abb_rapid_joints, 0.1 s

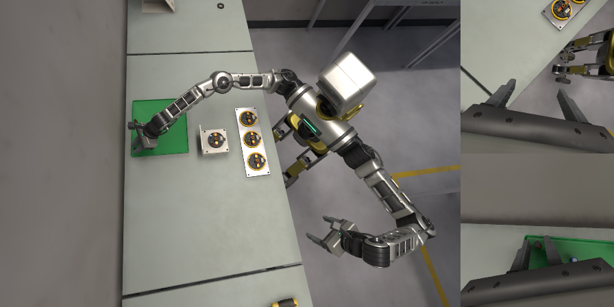R joints 102 31 -138 39 -67 30 24, 735 -423 29, 70 -17 -70, -25 -97 -1, 28. L joints 122 74 -96 100 -55 99 -55, 379 306 177, 0 -42 -91, -100 -1 0, 84. Torso joints 297. Base. Camera 700 60 953, -29 -21 -93, -77 63 10
T_ROB_R: MoveAbsJ [102.1,30.6,-137.9,39.0,-67.1,30.1,24.0], vmax, fine, tool0;
T_ROB_R: g_MoveTo 28.0;
T_ROB_L: MoveAbsJ [122.0,74.0,-96.2,100.3,-54.5,99.2,-55.0], vmax, fine, tool0;
T_ROB_L: g_MoveTo 83.9;
Set_torso [296.6];
Set_base [0.0,0.0,0.0];

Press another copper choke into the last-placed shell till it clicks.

T_ROB_R: MoveAbsJ [102.1,30.5,-137.9,39.0,-67.1,30.2,24.0], vmax, fine, tool0;
T_ROB_R: g_MoveTo 0.0;
Set_base [0.1,-0.1,0.0];
